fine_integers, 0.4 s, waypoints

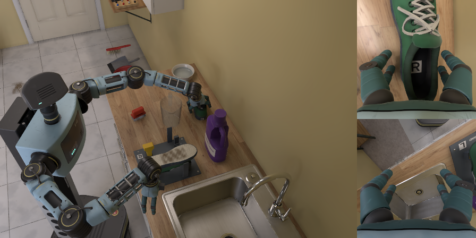R 502 -186 1096, -1 -1 -100, -1 100 -1, 93, tips 19 -54 131, 19 54 131, -19 54 131, -19 -54 131. L 623 507 955, 13 40 -91, 92 30 26, 96, tips 19 56 131, 19 -56 131, -19 -56 131, -19 56 131. Base. Camera 706 -830 2325, -10 66 -74, 99 16 1
50165,-18600,109589,160,-31267,196,9251,1865,-5446,13075,1857,5425,13108,-1857,5450,13122,-1857,-5443,13100,62324,50742,95546,-16698,-24324,-6222,9647,1872,5620,13117,1857,-5647,13116,-1857,-5611,13142,-1857,5625,13123,0,0,0

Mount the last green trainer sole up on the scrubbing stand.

50141,-18588,109599,162,-31269,189,9233,1864,-5424,13079,1857,5405,13109,-1857,5504,13117,-1857,-5425,13100,62306,50743,95493,-16714,-24324,-6230,8540,1872,5023,13118,1857,-5148,13116,-1857,-5211,13142,-1857,5125,13123,0,-4,0
